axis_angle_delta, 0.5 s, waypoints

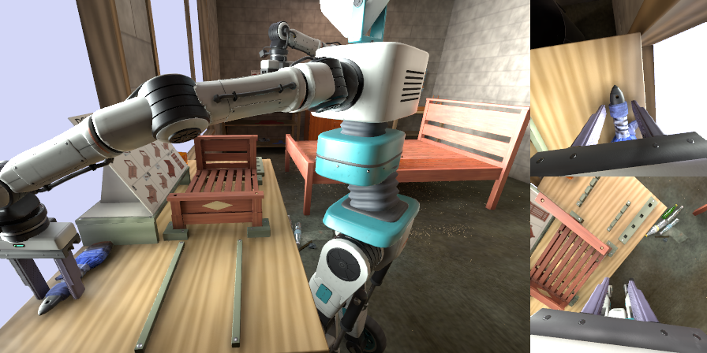R 404 -35 334, 0 0 -100, -22 -98 0, 44. L 338 732 17, 12 -7 -99, 69 72 4, 60. Base. Camera -239 730 425, 63 -69 -36, -73 -68 1

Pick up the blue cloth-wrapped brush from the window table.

right position: 0.0 0.0 0.0; rotation: 0.84 -0.14 -0.52 0.1
left position: 0.0 0.0 0.0; gripper: 0.0
